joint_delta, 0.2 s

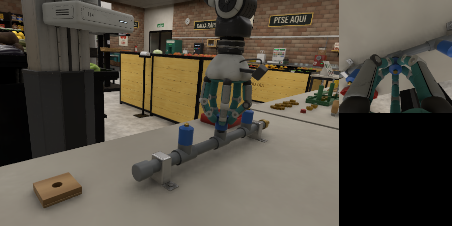R joints 14 75 53 0 53 167, 738 -167 99, 0 0 -100, -100 3 0, 24, tips 0 -20 146, 19 -6 147, 12 16 147, -12 17 146, -19 -7 146. Torso joints 823. Camera 874 -692 243, -46 85 -26, 87 49 6

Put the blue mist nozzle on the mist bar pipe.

R500499502500500500502t500499500i501500500m500501500r500501500l499500500
